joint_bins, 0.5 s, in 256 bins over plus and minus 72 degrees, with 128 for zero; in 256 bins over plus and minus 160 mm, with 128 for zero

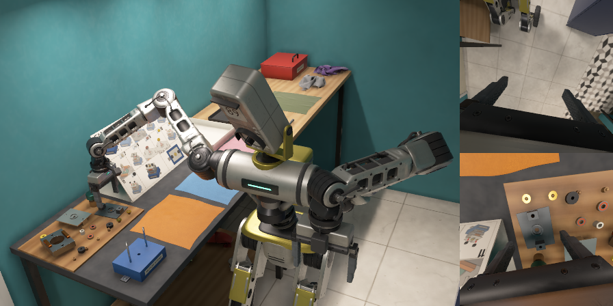R joints 50 133 -79 101 -66 67 -131, 119 -621 70, 0 0 -100, 99 11 0, 92. L joints -16 134 36 107 134 -89 36, 364 270 265, 0 0 -100, 0 100 0, 110. Torso joints 358. Base. Camera 1102 480 970, -76 -44 -47, -47 88 -7

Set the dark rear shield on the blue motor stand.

128 123 119 129 124 118 131 211 128 128 128 128 128 128 128 255 128 128 128 128
